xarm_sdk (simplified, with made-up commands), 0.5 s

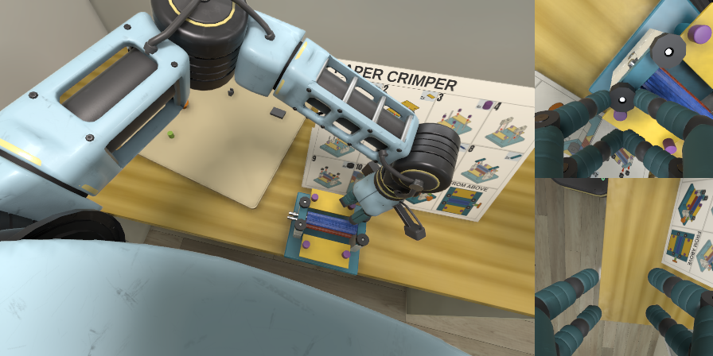R 323 -342 305, 0 0 -100, 97 24 0, 40, tips 19 -28 131, 19 28 131, -19 28 131, -19 -28 132. L 350 -98 97, 6 6 -100, -70 71 0, 15, tips 20 14 130, 19 -17 131, -19 -5 127, -19 4 127. Base. Head 19 63. Camera 112 19 598, 43 15 -89, 33 -94 0
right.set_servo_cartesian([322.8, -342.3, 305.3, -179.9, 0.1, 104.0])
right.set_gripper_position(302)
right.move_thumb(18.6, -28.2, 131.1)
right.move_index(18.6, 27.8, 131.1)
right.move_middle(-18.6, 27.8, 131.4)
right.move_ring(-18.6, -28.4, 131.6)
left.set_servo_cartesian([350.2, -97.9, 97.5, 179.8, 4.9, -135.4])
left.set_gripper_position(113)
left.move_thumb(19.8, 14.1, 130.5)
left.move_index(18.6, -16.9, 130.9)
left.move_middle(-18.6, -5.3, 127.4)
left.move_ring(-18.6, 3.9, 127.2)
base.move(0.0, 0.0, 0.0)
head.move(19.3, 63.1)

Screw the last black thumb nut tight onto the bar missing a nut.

right.set_servo_cartesian([322.7, -342.5, 305.2, -179.9, 0.1, 104.0])
right.set_gripper_position(301)
right.move_index(18.6, 27.9, 131.0)
right.move_middle(-18.6, 27.9, 131.3)
right.move_ring(-18.6, -28.5, 131.6)
left.set_servo_cartesian([352.4, -100.8, 98.0, 179.8, 5.0, -143.3])
left.set_gripper_position(1)
left.move_thumb(18.8, -4.3, 121.1)
left.move_index(20.1, 10.2, 114.9)
left.move_middle(-18.6, 14.7, 113.4)
left.move_ring(-18.6, -15.6, 113.2)
